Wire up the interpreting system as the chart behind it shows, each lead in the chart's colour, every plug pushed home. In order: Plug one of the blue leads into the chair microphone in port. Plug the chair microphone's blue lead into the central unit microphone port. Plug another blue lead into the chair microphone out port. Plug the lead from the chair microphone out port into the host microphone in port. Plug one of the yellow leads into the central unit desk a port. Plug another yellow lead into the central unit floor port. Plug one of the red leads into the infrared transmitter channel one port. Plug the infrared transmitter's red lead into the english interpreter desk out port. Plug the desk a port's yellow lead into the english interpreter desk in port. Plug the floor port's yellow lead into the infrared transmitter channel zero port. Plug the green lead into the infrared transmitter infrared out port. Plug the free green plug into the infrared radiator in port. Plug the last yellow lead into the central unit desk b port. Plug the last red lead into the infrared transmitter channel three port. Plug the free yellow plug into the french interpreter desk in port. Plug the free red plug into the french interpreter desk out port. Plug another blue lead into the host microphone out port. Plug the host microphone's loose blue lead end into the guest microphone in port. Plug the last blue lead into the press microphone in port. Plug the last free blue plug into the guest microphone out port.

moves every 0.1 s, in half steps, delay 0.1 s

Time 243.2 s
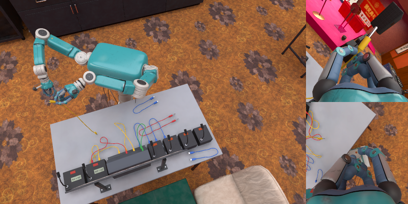C562 R319845441507591458484542589000t500518596i512500623m500484567r488500623e304793534 L377753379425509434493400494000t500482595i507500621m500516567r493500621e485772413

L464496483498490501500
L475496486500494500500
L483502492500496500500
L491534496
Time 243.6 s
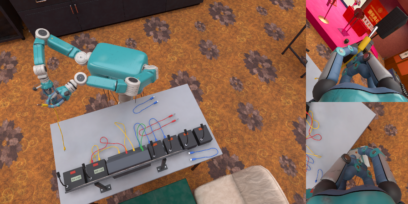C562 R319845441507591458484542589000t500518596i512500623m500484567r488500623e304793534 L369753375430509429494400494000t500482595i507500621m500516567r493500621e474773417

L498570501500498500500
L502600499503494497500
L504612501507490494500e506534476
L508618506510484491500e496528485
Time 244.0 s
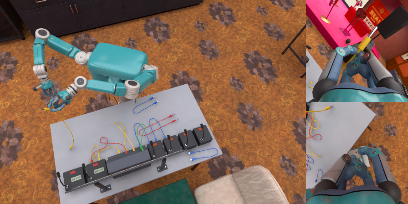C562 R319845441507591458484542589000t500518595i512500623m500484567r488500623e304793534 L368766374432510427493401493000t500482595i507500621m500516567r493500621e474778413

L515618508515478488500
L525616510519472486500
L536612511521470486500
L543610513522470488500
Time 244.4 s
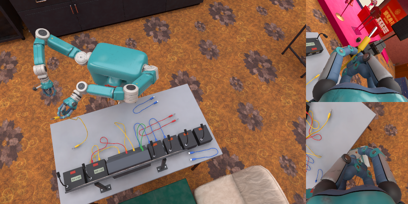C562 R319845441507591458484542589000t500518596i512500623m500484567r488500623e304793534 L371793375446523419487403481000t500482595i507500621m500516567r493500621e472785411

L547608512522470490500
L549608513522470490500e492528492
L551606513524472489500
L551606513525470491500
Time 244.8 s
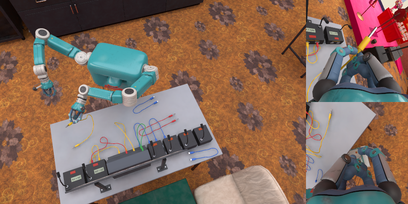C562 R319845441507591458484542589000t500518595i512500623m500484567r488500623e304793534 L382818377467541415485409462000t500482595i507500621m500516567r493500621e470791408

L549606512525470493500
L549606512524470496500
L549608512524470498500
L551608513526472497500
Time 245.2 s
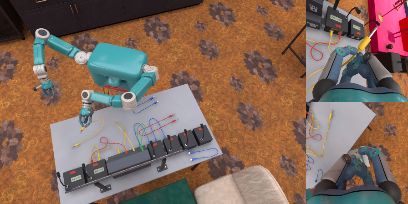C562 R319845441507591458484542589000t500518596i512500623m500484567r488500623e304793534 L393842379488557419492418443000t500482595i507500621m500516567r493500621e469801405

L551606511525472499500
L551606511525470501500
L551608511525470501500
L551608505526470503500
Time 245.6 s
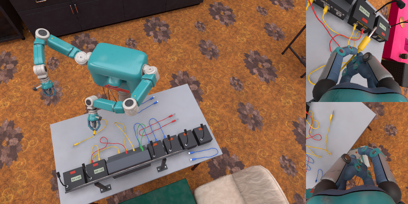C562 R319845441507591458484542589000t500518596i512500623m500484567r488500623e304793534 L404866382505572431505430428000t500482595i507500621m500516567r493500621e471815402

L551608496524472504500
L548604479520476505500
L545598461516480504500
L539584446509488504500
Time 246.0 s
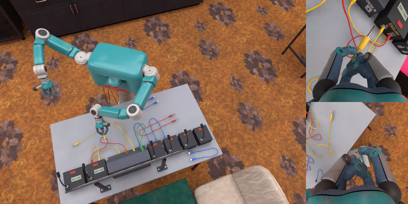C562 R319845441507591458484542589000t500518595i512500623m500484567r488500623e304793534 L415891381516583446523444420000t500482595i507500621m500516567r493500621e477831400

L531568440505494503500
L523548448
L515532463
L507514481
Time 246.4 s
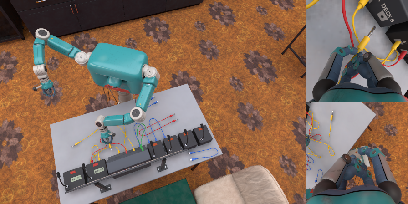C562 R319845441507591458484542589000t500518596i512500623m500484567r488500623e304793535 L422907369518586452529449419000t500482595i507500621m500516567r493500621e482839400

hold
hold
hold
L503500487498506499500
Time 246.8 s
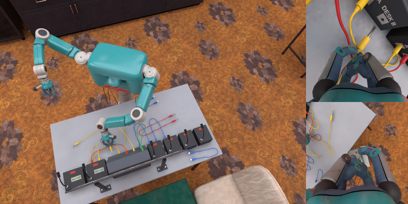C562 R319845441507591458484542589000t500518595i512500623m500484567r488500623e304793535 L423909366517586452529449419000t500482595i507500621m500516567r493500621e483840400

L506504476498512499500
L509504473
L509500479
L505496488
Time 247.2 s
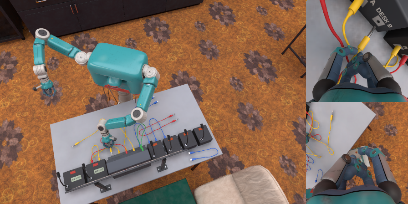C562 R319845441507591458484542589000t500518596i512500623m500484567r488500623e304793534 L424910362515585450524448418000t500482595i507500621m500516567r493500621e484840399

hold
hold
hold
L502498499498502501500
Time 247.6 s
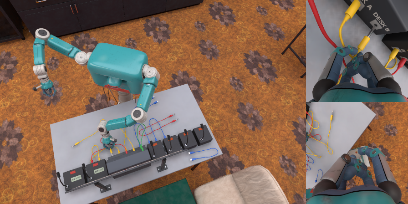C562 R319845441507591458484542589000t500518596i512500623m500484567r488500623e304793534 L425910360515585450524448418000t500482595i507500621m500516567r493500621e484840399

hold
L503498497498500499500
L503498495
L502498493
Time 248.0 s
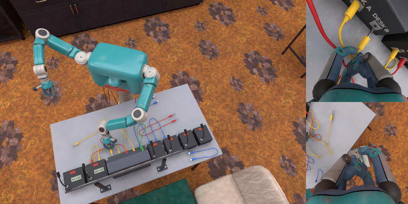C562 R319845441507591458484542589000t500518595i512500623m500484567r488500623e304793534 L425910360515585449524447419000t500482595i507500621m500516567r493500621e485840399

L502498493
L504496493
L502496493
hold
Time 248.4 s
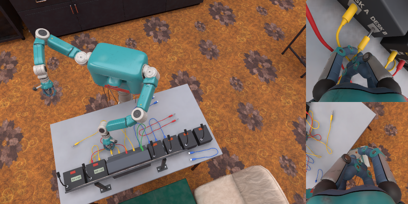C562 R319845441507591458484542589000t500518596i512500623m500484567r488500623e304793534 L426910358515584449524446419000t500482595i507500621m500516567r493500621e485840399

L500498500
hold
hold
L504496493
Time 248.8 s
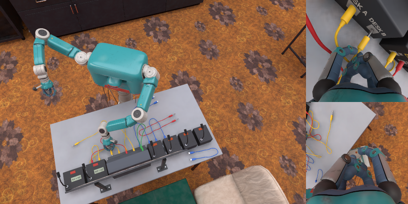C562 R319845441507591458484542589000t500518595i512500623m500484567r488500623e304793534 L426910357515584449524446419000t500482595i507500621m500516567r493500621e485840399

L507496481
L510496476
L512498474
L512498476
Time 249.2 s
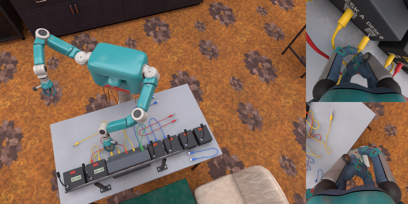C562 R319845441507591458484542589000t500518596i512500623m500484567r488500623e304793534 L426910355515585449524447419000t500482595i507500621m500516567r493500621e485840399

L513496473
L514498469
L514498469
L512498470
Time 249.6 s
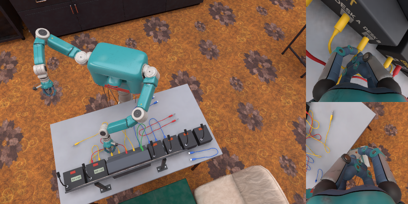C562 R319845441507591458484542589000t500518596i512500623m500484567r488500623e304793535 L427910352515585449523447418000t500482595i507500620m500516567r493500620e485840399

L514498467
hold
hold
L509498481
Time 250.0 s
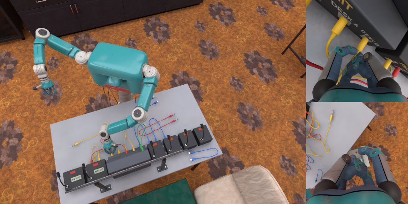C562 R319845442507591458484542589000t500518595i512500623m500484567r488500623e304793535 L428910351514585450523448418000t500482595i508500620m500516567r493500620e485840399

L508498490
L505498496
L502498501
L502498501t500495490
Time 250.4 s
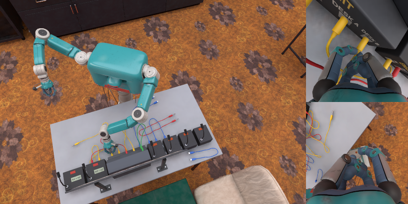C562 R319845441507591458484542589000t500518596i512500623m500484567r488500623e304793534 L428910352515585449523447419000t500482595i508500620m500516567r493500620e485840399

hold
hold
Li507500500r493500500
hold
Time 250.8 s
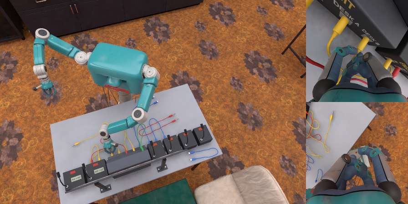C562 R319845441507591458484542589000t500518595i512500623m500484567r488500623e304793534 L428910352515584449524446419000t500482595i507500621m500516567r493500620e485840399

hold
Li505500501r495500501
Li500500502r499500502
Li498500502r502500502
